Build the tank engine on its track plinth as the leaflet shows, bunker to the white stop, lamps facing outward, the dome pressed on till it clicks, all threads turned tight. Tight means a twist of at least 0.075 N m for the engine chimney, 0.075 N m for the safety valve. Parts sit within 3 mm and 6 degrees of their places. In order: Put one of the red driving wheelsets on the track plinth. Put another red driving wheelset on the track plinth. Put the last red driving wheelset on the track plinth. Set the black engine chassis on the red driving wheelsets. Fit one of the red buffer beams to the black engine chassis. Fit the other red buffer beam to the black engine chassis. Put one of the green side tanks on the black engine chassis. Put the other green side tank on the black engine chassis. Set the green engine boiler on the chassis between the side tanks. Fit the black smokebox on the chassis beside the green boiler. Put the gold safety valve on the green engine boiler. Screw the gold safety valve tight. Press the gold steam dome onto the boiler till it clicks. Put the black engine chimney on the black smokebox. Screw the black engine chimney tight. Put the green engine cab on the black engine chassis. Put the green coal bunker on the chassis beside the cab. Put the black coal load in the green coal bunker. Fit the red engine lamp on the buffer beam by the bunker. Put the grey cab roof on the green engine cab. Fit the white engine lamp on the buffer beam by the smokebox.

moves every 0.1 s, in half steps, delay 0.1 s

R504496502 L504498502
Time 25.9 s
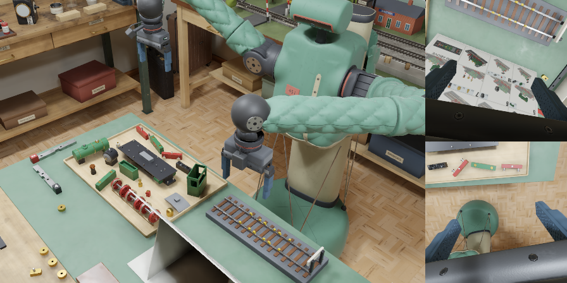C537 R449684604500600500421500562110e456632731 L519692458500600500579500438110e641655487

R504496502 B499497500
B497490500
B494481500
B491471500
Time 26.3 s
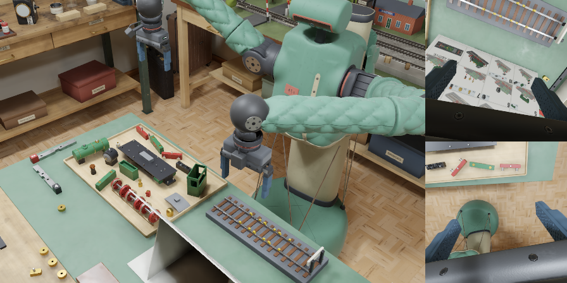C537 R448683606500600501421500562110e455632733 L518693460500600500579500438110e640655488

B488462500
B485455500
L498496504 B483450500
R502498501 B483446500
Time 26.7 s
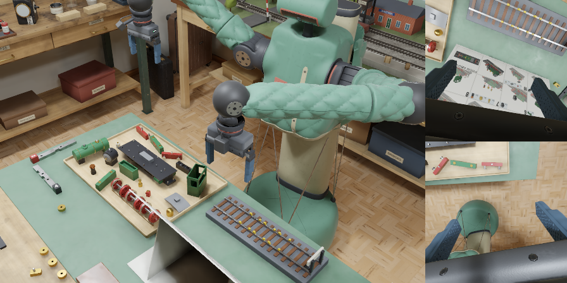C537 R437683622500600500421500562110e446633747 L507692476500600500579500438110e631655502

B482443500
B481443500
B482443500
B483447499
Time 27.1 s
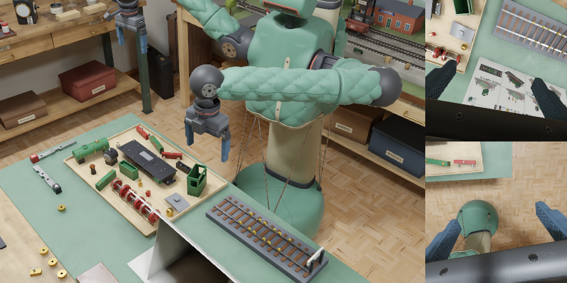C537 R423684643500600500421500562110e432632767 L493693496500600500579500438110e617655523

B484452499
B486458500
B489466500
B492475500
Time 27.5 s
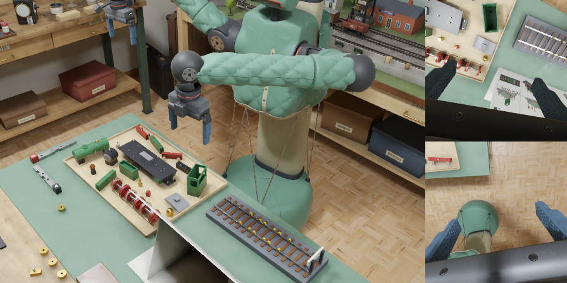C537 R412684661500600500421500562110e420632785 L481692514500600500579500438110e605656541

B496485500
L505498498
hold
hold
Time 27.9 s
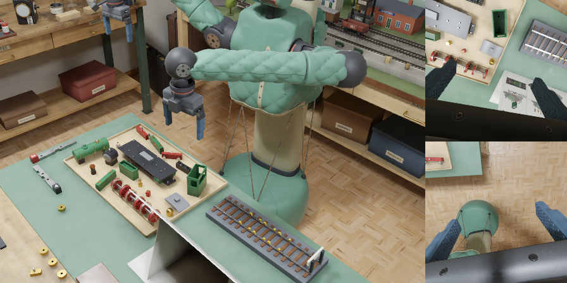C537 R408684665500600500421500562110e415631791 L478693518500600500579500438110e601656547

hold
hold
hold
hold
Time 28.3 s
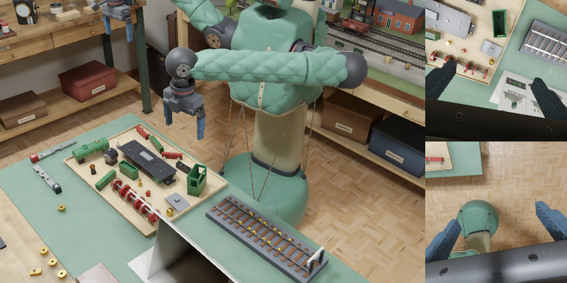C537 R408684665500600500421500562110e415632792 L478692518500600500579500438110e600655547

hold
hold
hold
R494498513 L497506497500490500500
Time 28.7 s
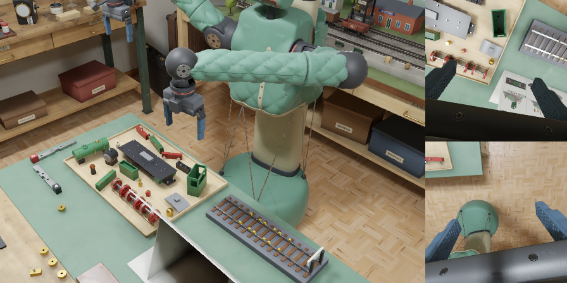C537 R409684665500600500421500562110e415632792 L478692518500600500579500438110e600655547

R487498525 L488516492500480500500
R476498538 L477530483500466500500
R469496548 L470540475500454500460
R468496551 L467552472500446500460
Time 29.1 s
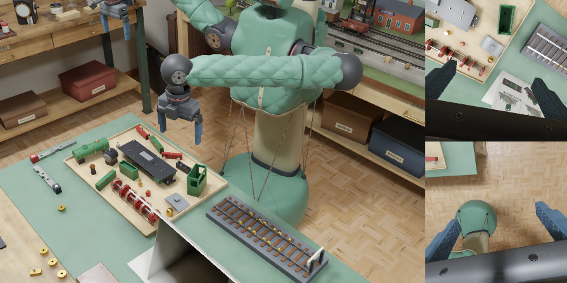C537 R404684671500600500421500562110e414636796 L474697515500600500589500454110e597657547

R469496548 L463560470499440502460e442520498
R477496536 L462560467499440502460
R487496525 L461560469499440502460
R496496514 L460566466500438500471
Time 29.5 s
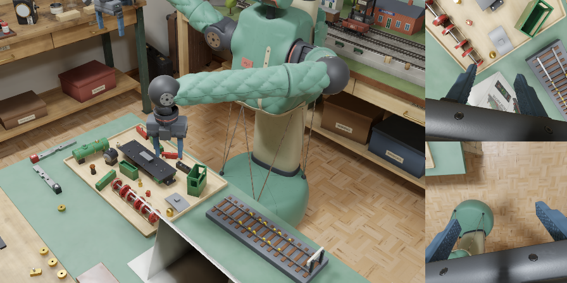C537 R398684680500600500421501562110e413644804 L465710509500600501600500497046e588660547

L460564468500438500500
L461566469497440501500e432534504
L463568470497442501500e431536506
L468564474499448502500e435542503
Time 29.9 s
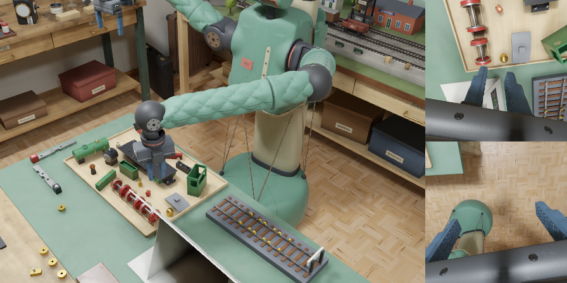C537 R397684681500600500421500562110e413645806 L456726502500600500591500542027e576666547

L472560479499456502500e442544502
L482552485499470502500e455538502
L493536492498486499500
L499516497498494499500
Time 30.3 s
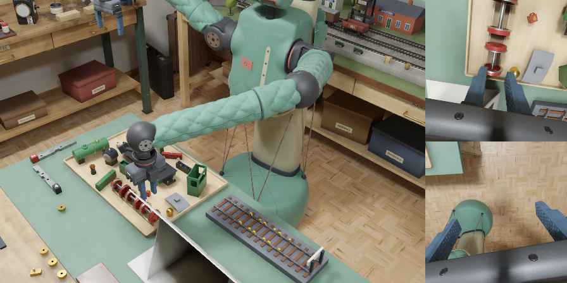C537 R397684681500600500421500562110e413645806 L450739497500600500575500566027e568672547

hold
L504496502
hold
hold
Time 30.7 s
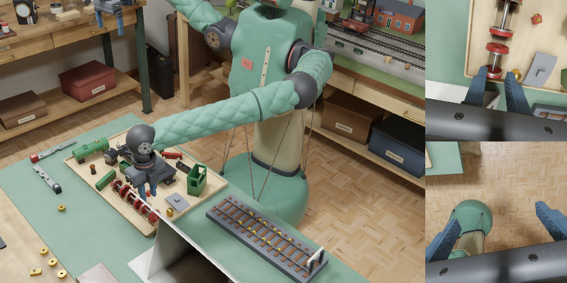C537 R397684681500600500421500562110e413646806 L450740497500600500574500567027e567673547

hold
R504496502 L504496502
R505494502 L505494502
hold
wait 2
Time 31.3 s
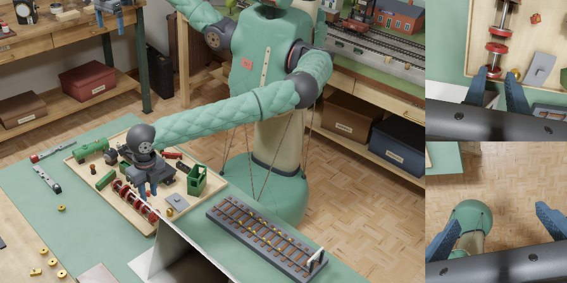C537 R398683681500600500421500562110e413645806 L450739498500600500574500567027e567673547

L501518498502498501500
L500540496502496501500
R503496499 L502558496499496502500
L503562499
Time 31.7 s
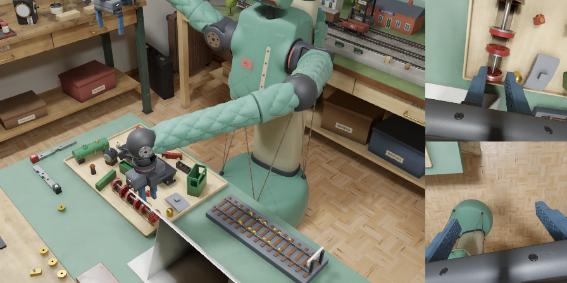C537 R398683681500600500421500562110e413645806 L450744497500600501573499568027e566675547

L504554502
L504536502500500500473
L502518501
hold
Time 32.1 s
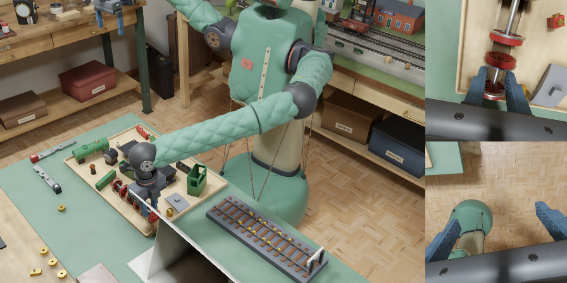C537 R398683681500600500421500562110e413645806 L450756497500600500573500569027e567681545

hold
hold
hold
hold
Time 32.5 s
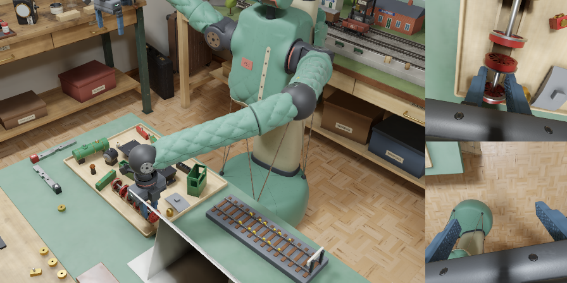C537 R398683681500600500421500562110e413645806 L450757497500600500573500568026e566681545

hold
hold
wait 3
L504478502
L506454501500498500500
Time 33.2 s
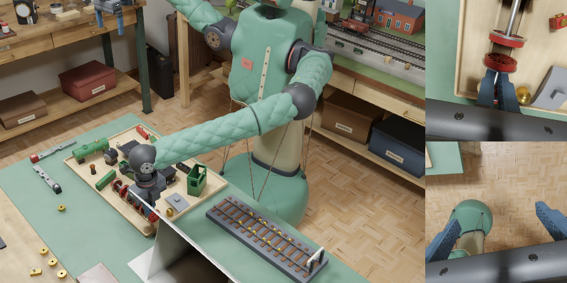C537 R398683681500600500421500562110e413645806 L450757497500600500573500568007e566681545

L516426499500492500500e495470511
L532412497500484500500
L560410494500468500500
L584426490502454501500
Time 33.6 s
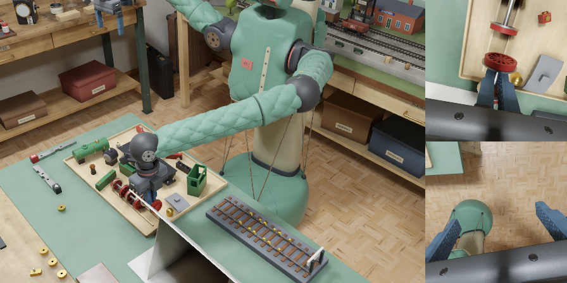C537 R397683681500600500421500562110e413645806 L453743496500600500568500573007e570673546

L599446486502446501500
L603462486500442500500
L604476488501440498500e574478496
L604484488501440498500e572480500
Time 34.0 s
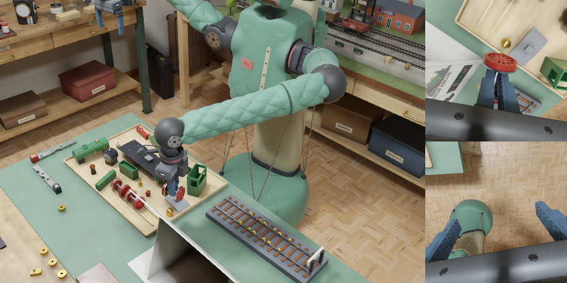C537 R398683681500600500421500562110e413645806 L472731494499600500536501593007e589665545

L607490487500440500500e575488499
L605498486500440500500e575496499
L607506487502440501500e578514494
L604512488502442501500e579532490
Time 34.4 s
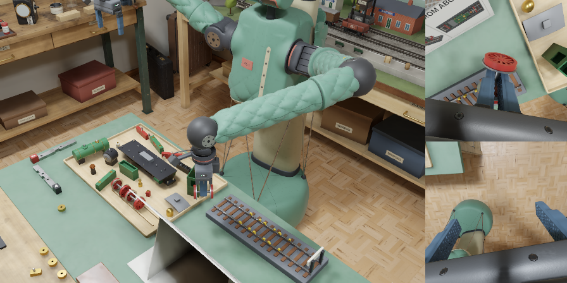C537 R397683681500600500421500562110e413646806 L492730491500600500497500600007e609660545

L605522486501440498500
L601528487501442498500e572536496
L593536490500446500500e571548495
L578544492500456500500
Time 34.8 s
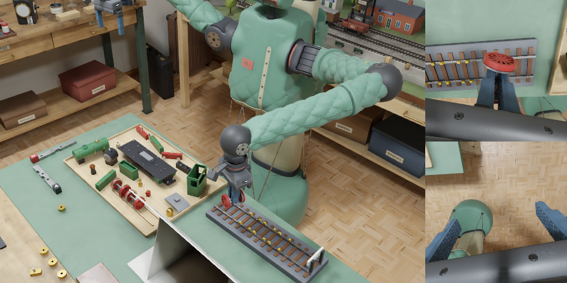C537 R398683681500600500421500562110e413646806 L517735488500600500449500586007e630666544

L551542495500474500500
L525534498500486500500
L509520500
hold
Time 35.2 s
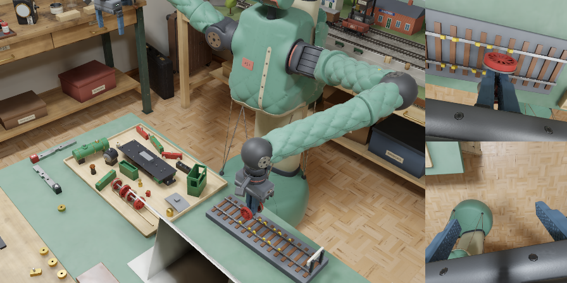C537 R398683681500600500421500562110e413646806 L528744486499600500431499572007e640672544

hold
L501494503
hold
hold
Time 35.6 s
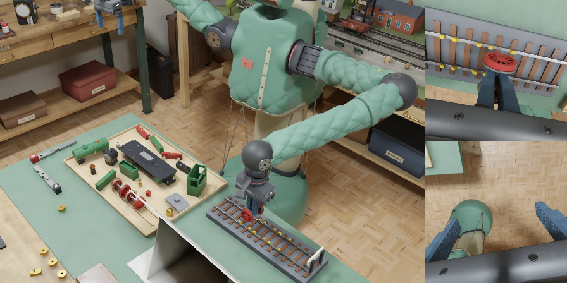C537 R398683681500600500421500562110e413646806 L529745486500600500430500572007e640673544

hold
L499496502
hold
L501496503
hold
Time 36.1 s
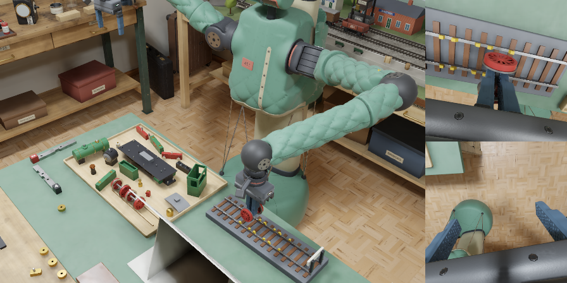C537 R398683681500600500421500562110e413646806 L528745486500600500430500572007e640672544

hold
L502500501
L499504502500498500500
L497508501
L497508501
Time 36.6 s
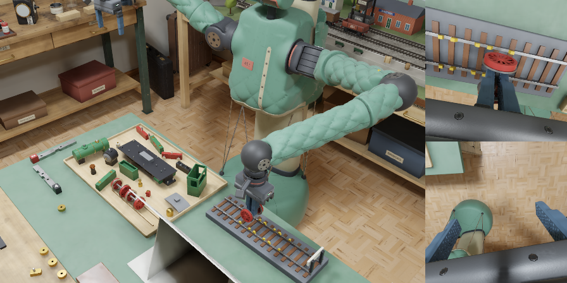C537 R398683681500600500421500562110e413646806 L528745486500600500430500572007e640673544

L500508500
L502508501
L502508501
L501508503
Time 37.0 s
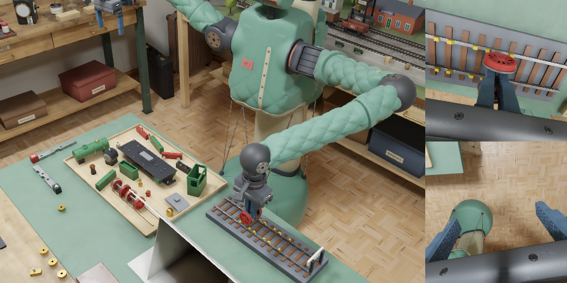C537 R398683681500600500421500562110e413646806 L527748486500600500430500571007e639674544

L501508503
L502508501
L502508501
L502508501
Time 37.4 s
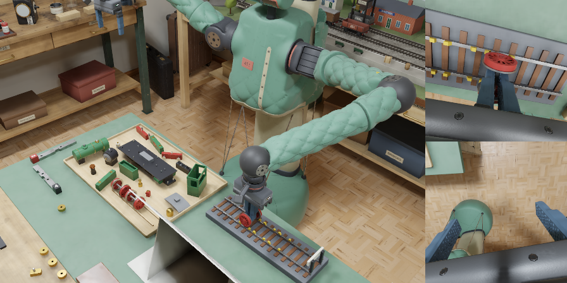C537 R398683681500600500421500562110e413646806 L527750486500600500430500571007e639675543

hold
L502496501
hold
hold
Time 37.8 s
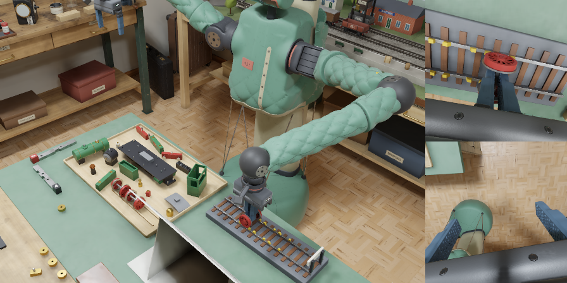C537 R398683681500600500421500562110e413646806 L527751486500600500430500571007e639675543

hold
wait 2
L501498503500500500513
hold
hold
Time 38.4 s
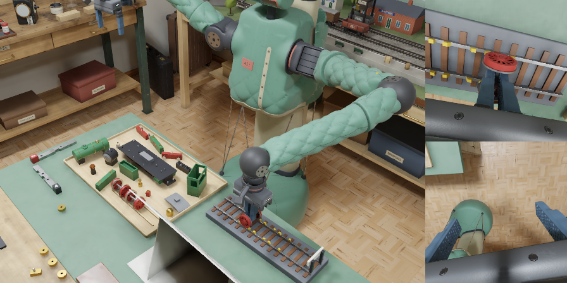C537 R398683681500600500421500562110e413646806 L527751486500600500430500571007e639675543

hold
L502490501
L502472501
L495454502500496500500
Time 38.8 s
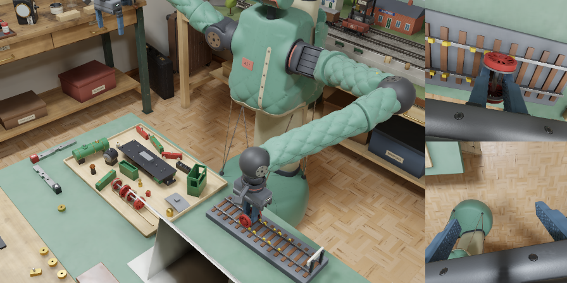C537 R398683681500600500421500562110e413646806 L527750486500600500430500571020e639675543

L476436509500488500500
L451432515500476500500
L421442523500462500500e418462498
L399458529500452500506
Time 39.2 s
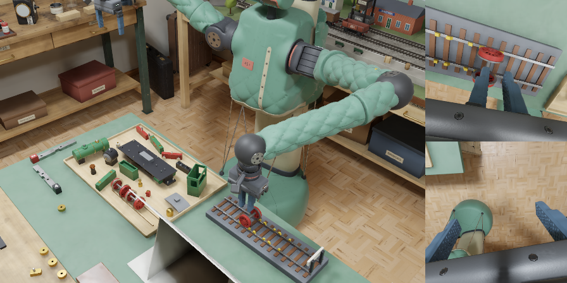C537 R398683681500600500421500562110e413646806 L522739488500600500423500564020e635670544

L392472530498448499500
L389482531500444500500
L391490532500446500500e385482502
L389494531500444500500e378484506
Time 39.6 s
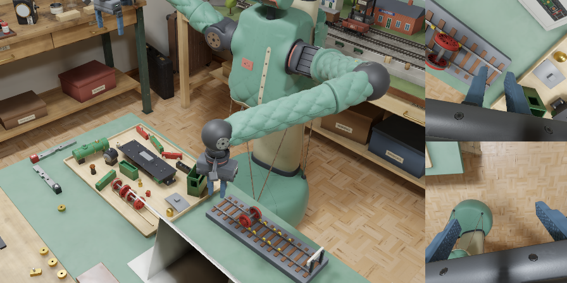C537 R397683681500600500421500562110e413646806 L499733494500600500405500530026e615663544

L389496531499444502500e379492509
L389502531499446502500e380500513
L394506531500446500500
L389510531500444500500
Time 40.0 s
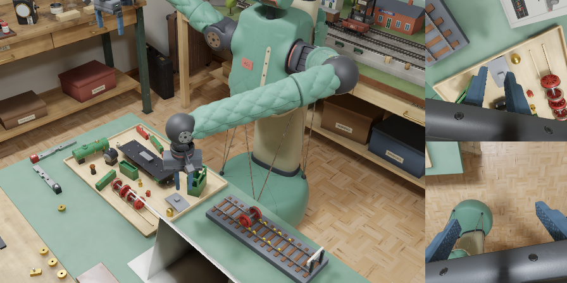C537 R397683681500600500421500562110e413646806 L474732500500600500401500489026e592659547

L393514528497446501500
L396518530499448502500
L406522527499452502500
L419526524499458502500
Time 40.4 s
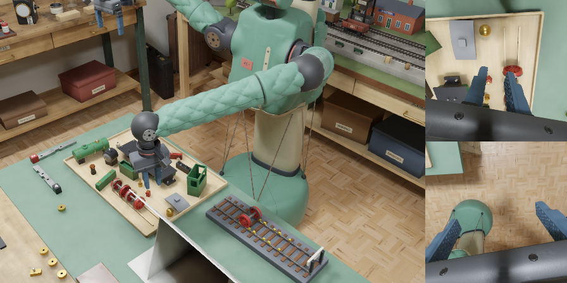C537 R397683681500600500421500562110e413645806 L450736507500600500413501450026e568661552

L447526515500472500500
L470522508500484500500
L492510503
hold
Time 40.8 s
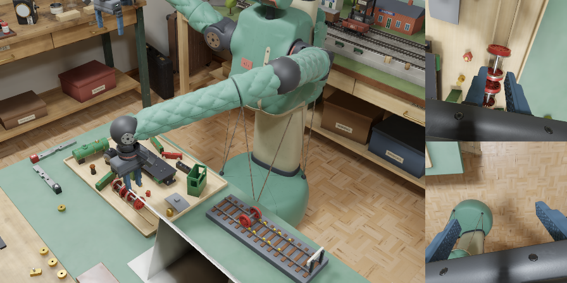C537 R397683681500600500421500562110e413645806 L436742511501600500427501432026e554665556

hold
hold
hold
L502498501
